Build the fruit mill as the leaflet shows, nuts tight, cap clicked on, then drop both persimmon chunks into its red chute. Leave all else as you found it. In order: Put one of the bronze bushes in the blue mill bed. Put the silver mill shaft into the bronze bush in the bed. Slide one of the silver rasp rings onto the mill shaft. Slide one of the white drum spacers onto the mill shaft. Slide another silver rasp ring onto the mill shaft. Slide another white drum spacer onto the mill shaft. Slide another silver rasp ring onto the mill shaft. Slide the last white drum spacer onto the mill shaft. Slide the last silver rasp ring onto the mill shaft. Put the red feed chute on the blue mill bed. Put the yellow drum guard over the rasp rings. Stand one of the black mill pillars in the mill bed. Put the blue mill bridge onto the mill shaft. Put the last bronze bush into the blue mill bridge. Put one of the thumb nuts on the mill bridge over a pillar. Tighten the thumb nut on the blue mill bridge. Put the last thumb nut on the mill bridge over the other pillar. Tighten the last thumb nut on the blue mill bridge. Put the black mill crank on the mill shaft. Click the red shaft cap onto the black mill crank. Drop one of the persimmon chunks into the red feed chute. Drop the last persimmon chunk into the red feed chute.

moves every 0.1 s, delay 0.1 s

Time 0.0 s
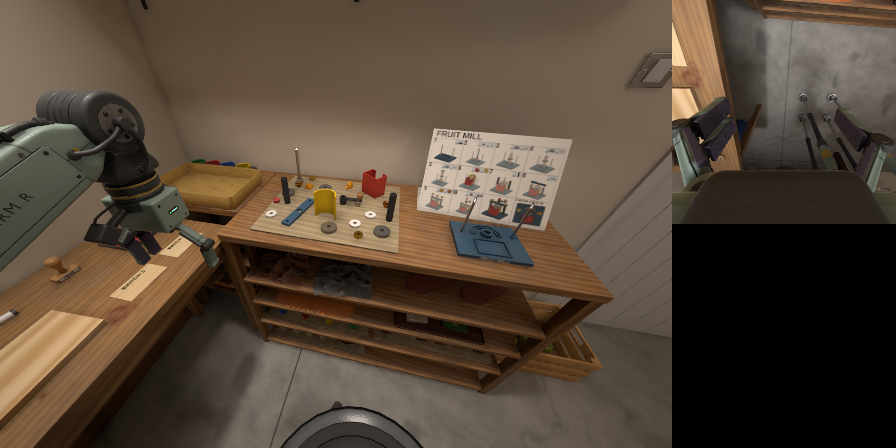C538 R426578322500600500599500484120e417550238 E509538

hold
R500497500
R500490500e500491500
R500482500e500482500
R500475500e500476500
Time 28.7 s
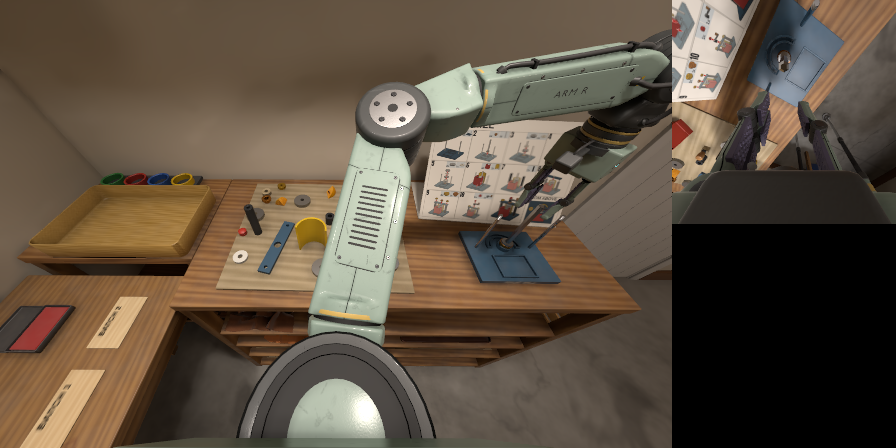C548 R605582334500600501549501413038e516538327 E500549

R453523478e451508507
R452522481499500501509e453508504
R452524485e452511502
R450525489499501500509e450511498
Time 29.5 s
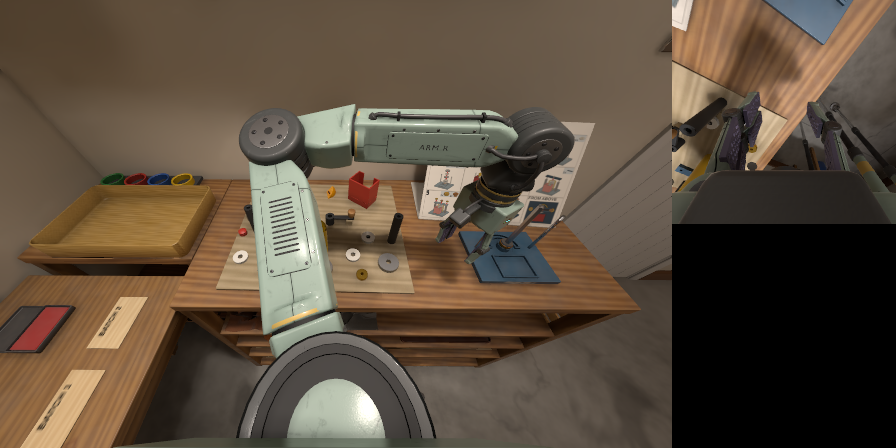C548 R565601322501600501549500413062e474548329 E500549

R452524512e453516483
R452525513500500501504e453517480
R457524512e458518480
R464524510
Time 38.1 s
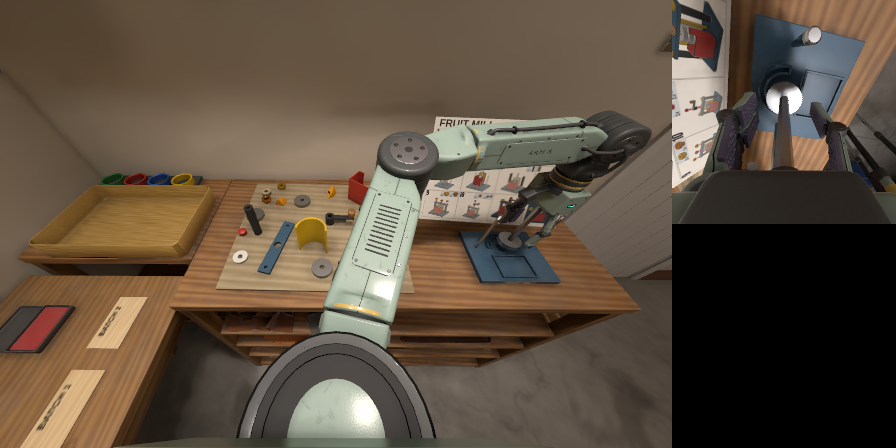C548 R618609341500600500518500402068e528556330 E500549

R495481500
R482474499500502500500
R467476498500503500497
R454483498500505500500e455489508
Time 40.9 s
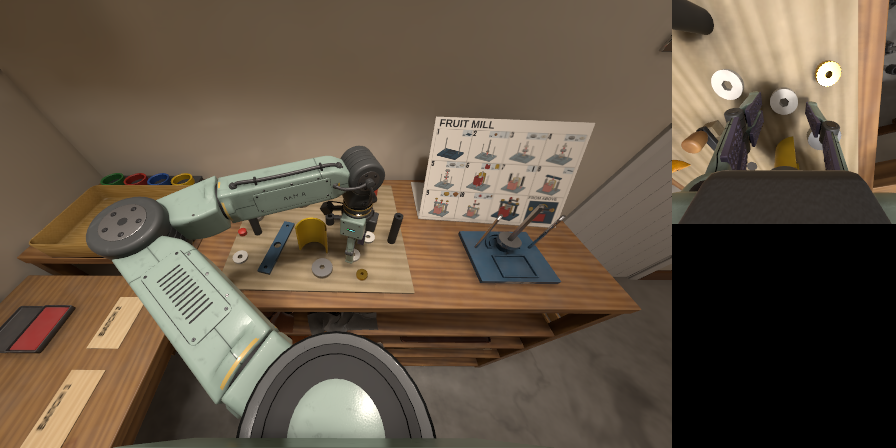C548 R511622336500600500466500406056e428566301 E500549

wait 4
R500505500
R501510499
R501511499
R501508500500500500474
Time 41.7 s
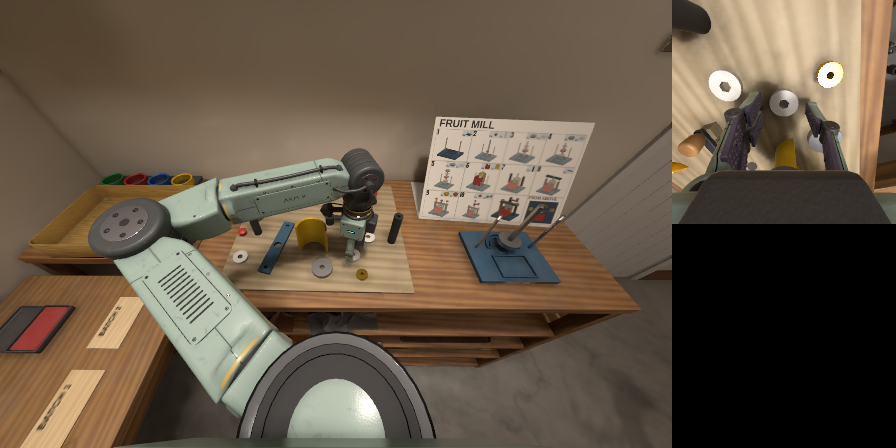C548 R511624336500600500466500406056e428567302 E500549

R500505500
R500503500
hold
hold
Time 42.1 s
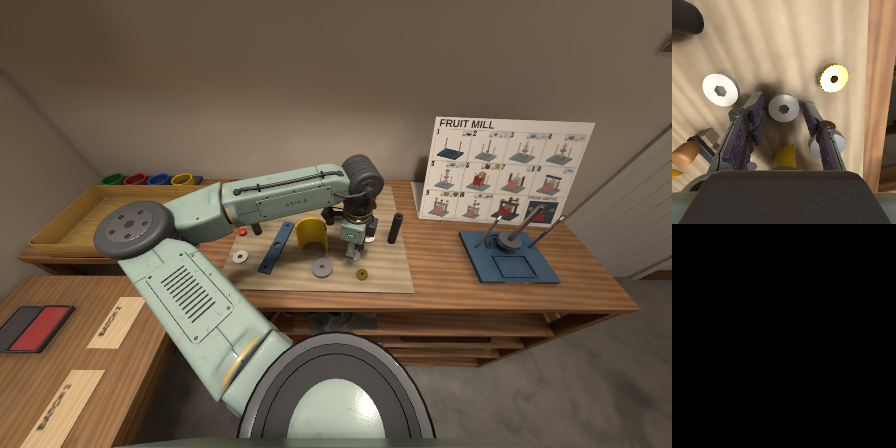C548 R511626336500600500466500406046e428568302 E500549

hold
hold
hold
R500490500
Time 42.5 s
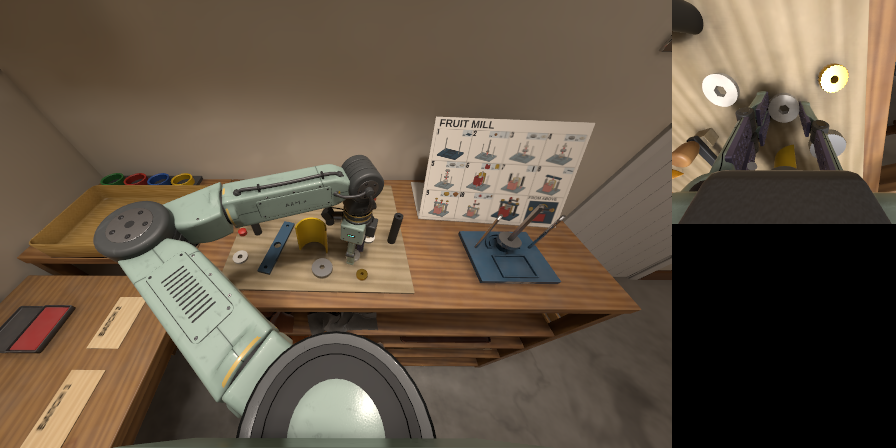C548 R511626336500600500466500406038e428568302 E500549

R501479500
R505466500
R511458501e511476508
R520454502e518471514
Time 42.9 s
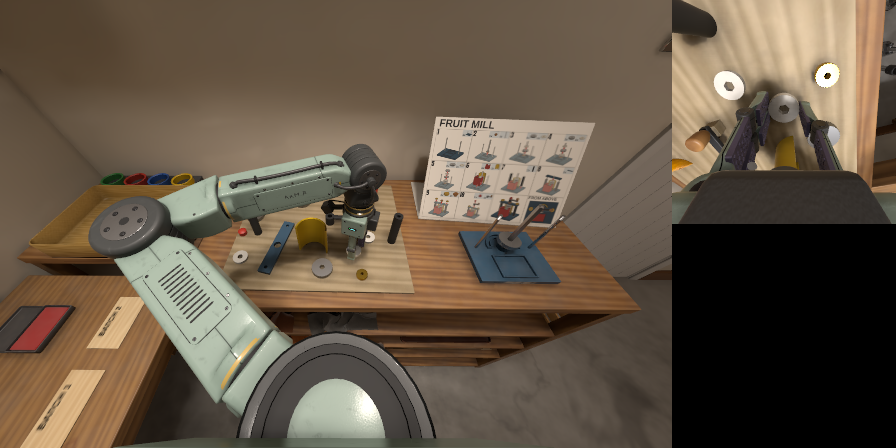C548 R512619336500600500466500406038e429565302 E500549

R528454501499500500500e525470519
R536461502499499500500e531475524
R542467502e537476526
R548474502500498500500e541477526
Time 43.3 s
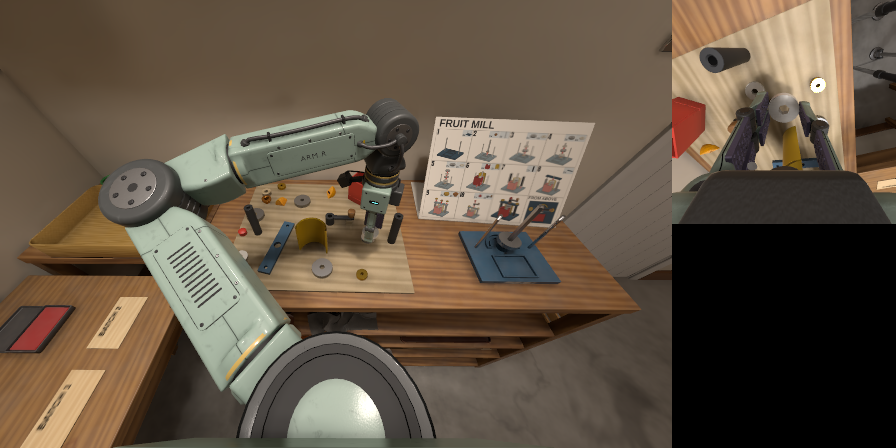C548 R523600337500600500467500406038e438553310 E500549

R551479502e545479525
R553484503500498499500e546482523
R554487503500497499500e548485521
R553489503e548488518
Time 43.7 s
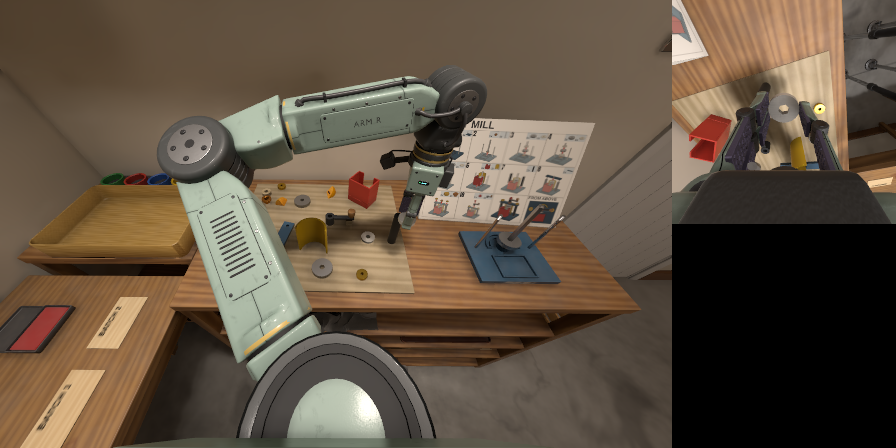C548 R544591338499600499469499405038e457544320 E500549

R554490503501498499500e550491516
R553491503501498499500e550491512
R555491503501497499500e552491509
R554490503e553492506
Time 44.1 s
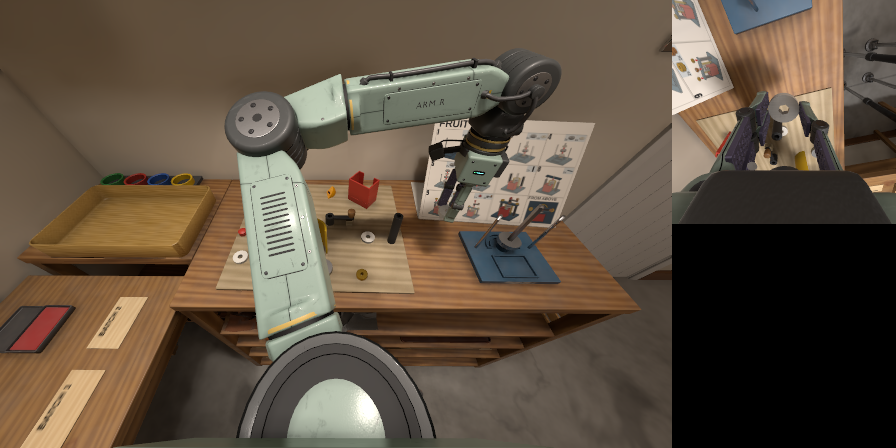C548 R566586339499600499472499404038e478540327 E500549

R555490503500498499500e554495504
R553491503500498499500e554497501
R554491504501498500500e555499497
R555491504501498500500e557499493
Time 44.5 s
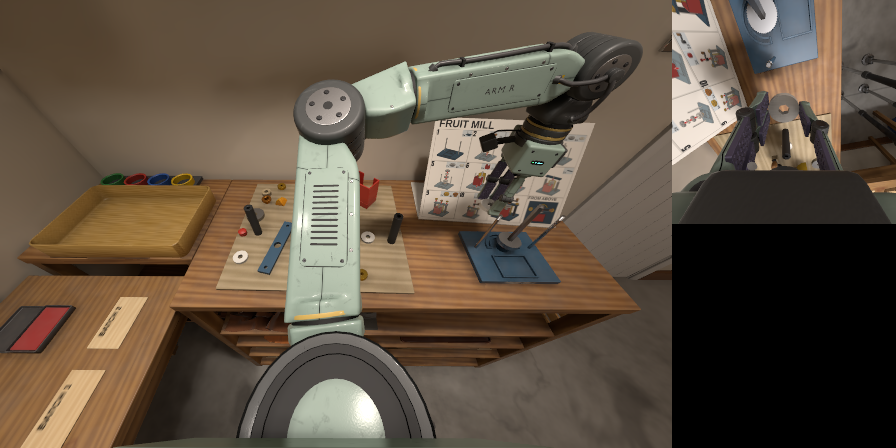C548 R589582340500600499475499403038e501537328 E500549

R555492503501498499500
R549496503
R541500503
R526507503
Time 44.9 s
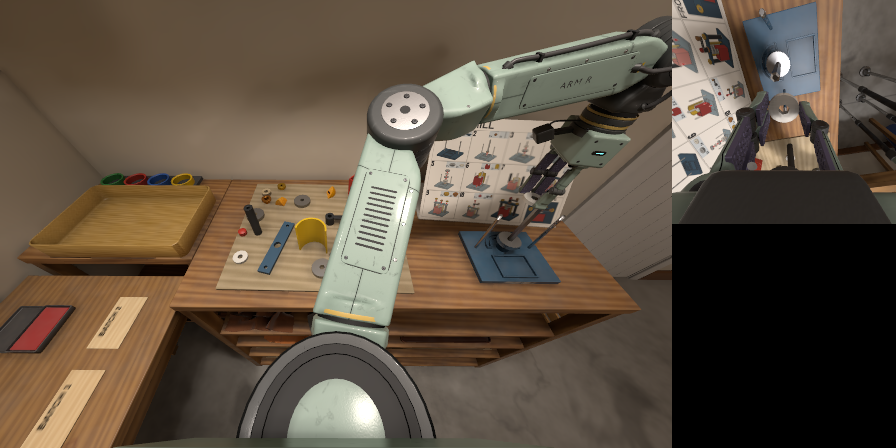C548 R611578341500600499478499403038e525538325 E500549

R509512502
R500510502
hold
hold
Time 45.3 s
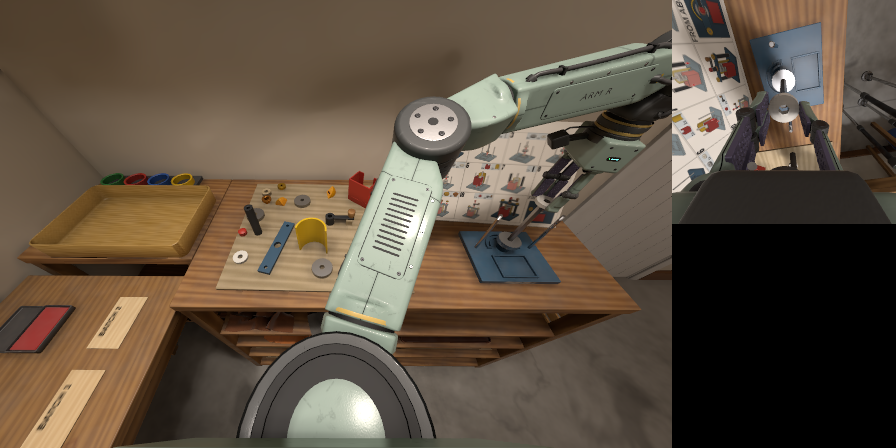C548 R618582341500600500478500403038e531541324 E500549

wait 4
R500501500
R500504500e499499500
R500505500e499498500
R500505500
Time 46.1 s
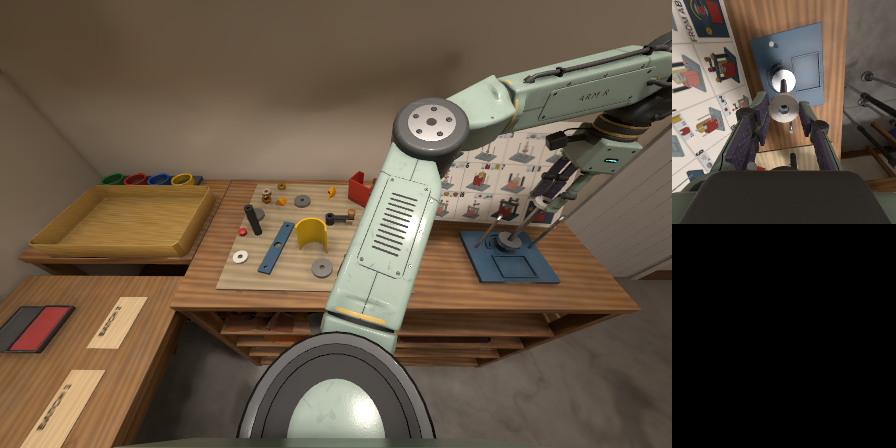C548 R618583341500600500478500403038e531541324 E500549

R499505500
R499506501
R500504501
hold
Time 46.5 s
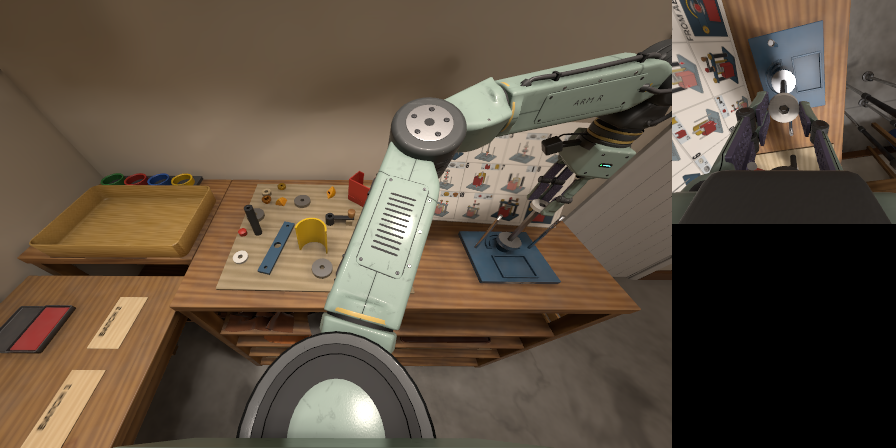C548 R617585341500600500478500403038e530542324 E500549

hold
hold
R500509499
R500520499
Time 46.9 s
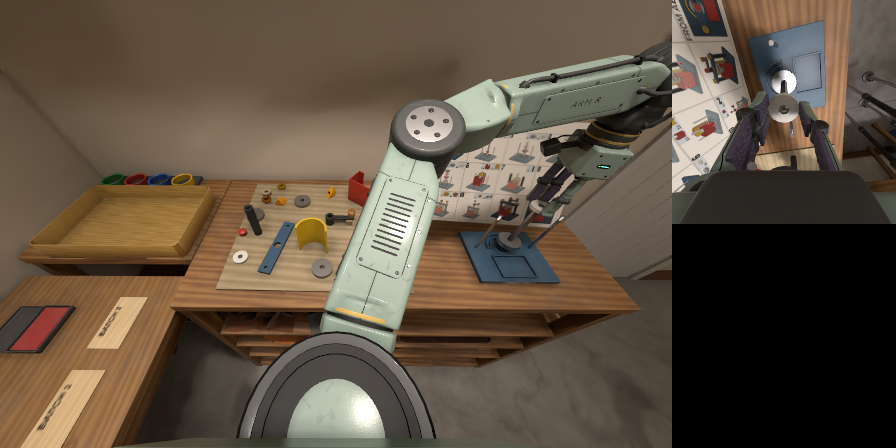C548 R618585341500600500478500403038e530542325 E500549

R500530500
R500533501e497512506
R500535500
R499534500
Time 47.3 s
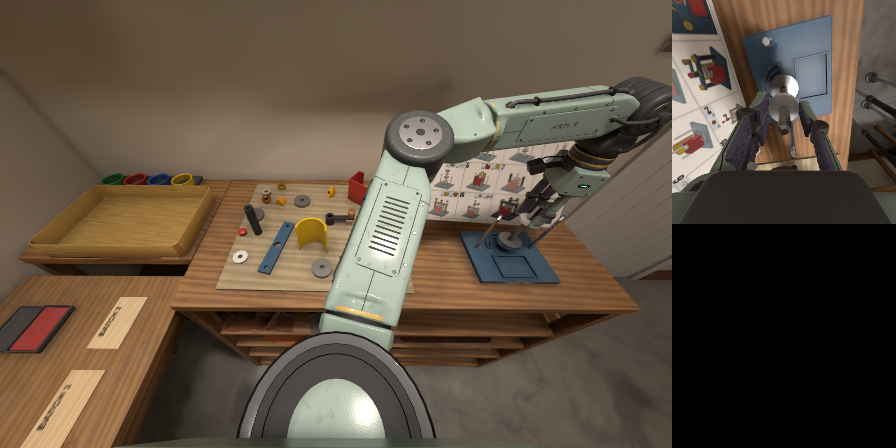C548 R618598341500600500478500403038e529546327 E500549

R500528500
R500520500
R500510500
hold
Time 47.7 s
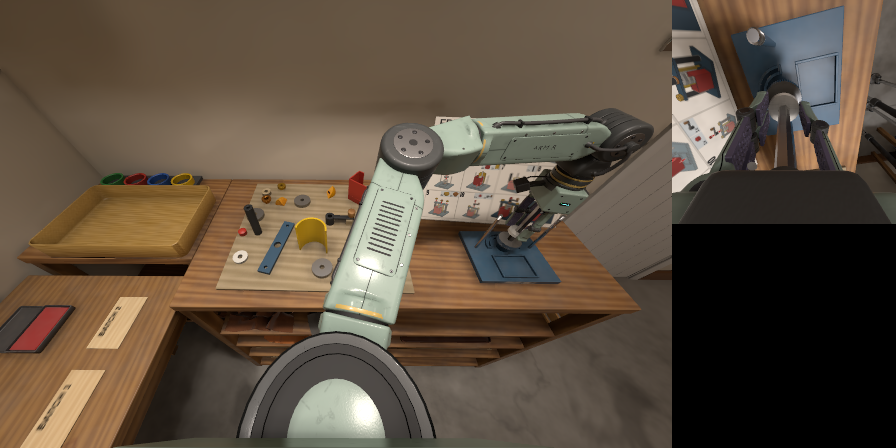C548 R618608341500600500478500403038e528552329 E500549

hold
hold
R500500500500500501513
hold
R500500500500500500500
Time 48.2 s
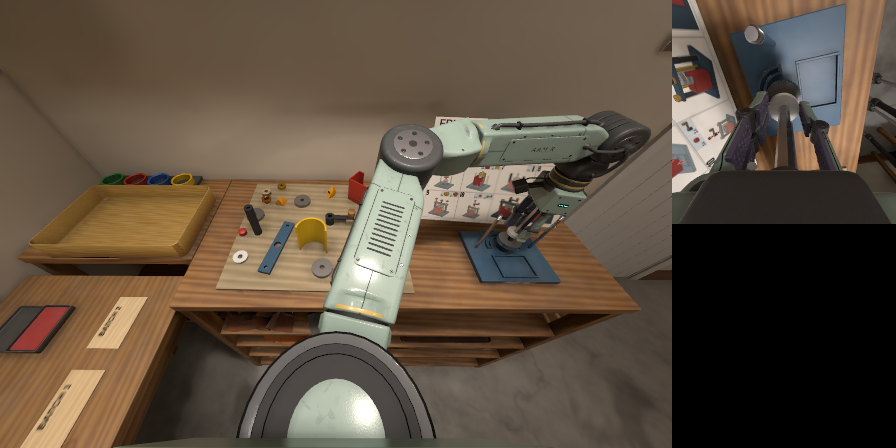C548 R617609341499600500478500403041e528552329 E500549

hold
hold
hold
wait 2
R500490500e500493498
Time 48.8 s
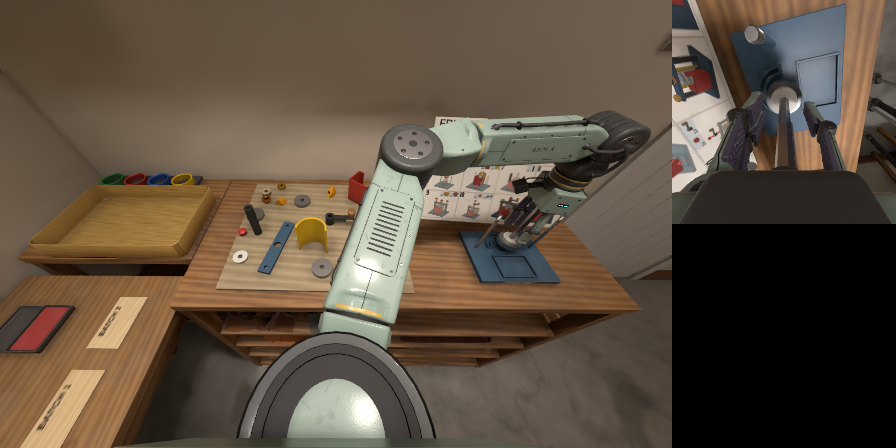C548 R618609341500600500478500403051e528552329 E500549

R499479500e500487496
R495465499e497481495
R488458498500499500500e491478495
R475456497500496500500
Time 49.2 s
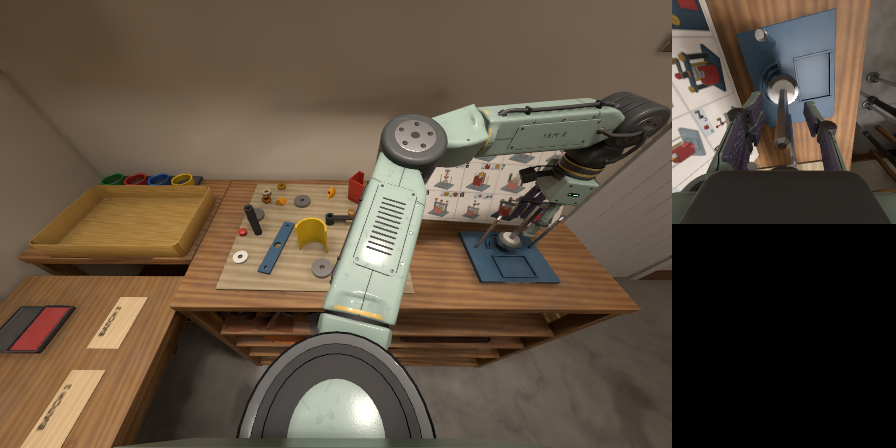C548 R616599341500600500478500403051e528548328 E500549

R463463496500493500503
R453478494500491500500
R447492493500489501505e449499508
R444500493499488501500
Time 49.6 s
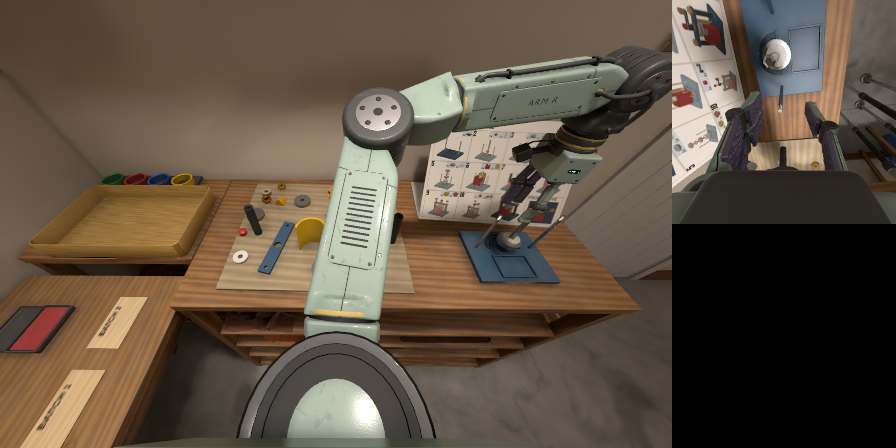C548 R600586339501600501488501401055e514540328 E500549

R444502494499488501500
R443502493499488501500
R444503492499488501504e443497492
R444503493499489500500e444497488
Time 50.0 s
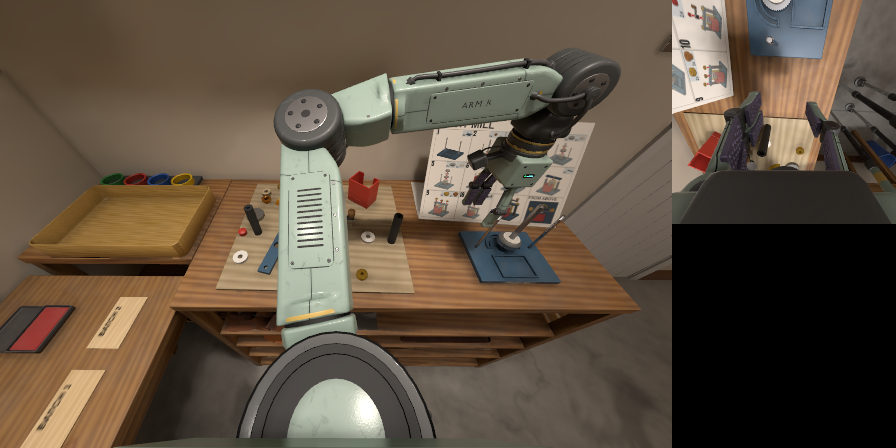C548 R577586336500600501505501400058e491540330 E500549

R443503493499489500500e445499485
R442503493499488501500e445502482
R443503493499488501504e447503478
R443502493499488501500e448505475
